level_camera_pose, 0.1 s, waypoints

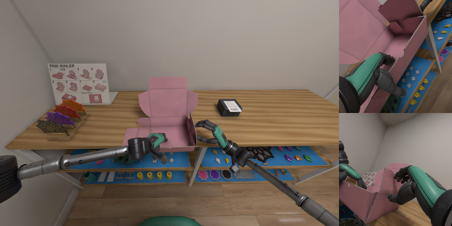R 143 450 359, -84 31 45, -13 -91 38, 50, tips 15 15 124, 21 82 125, 4 80 125, -13 81 122, -27 83 109. L -49 536 317, 4 99 11, -45 11 -88, 96, tips 16 8 123, 21 -106 124, 4 -107 125, -13 -107 122, -28 -104 102. Base. Head 0 37. Camera 546, 0 67 74, 100 0 0
R536612340416531545487409538050t500500500i500500500m500500500r500500500l500500500 L488634329504599511455511412096t500500500i500500500m500500500r500500500l500500500 B500500500 E500500

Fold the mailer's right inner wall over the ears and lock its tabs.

R533615342424555535457417536051t500498500i500498500r500499500 L487636329502600507455507411096t501500500m501507502
